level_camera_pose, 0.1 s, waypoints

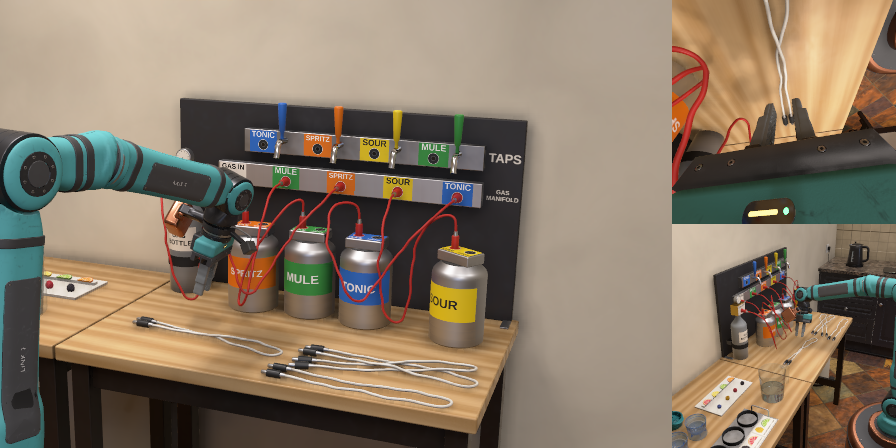R -271 600 1816, -26 96 9, -28 1 -96, 24. Camera 1493, 1 24 97, 100 -3 0
R432650704474596509472501404024

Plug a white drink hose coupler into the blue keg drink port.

R412650711453587517467500406024
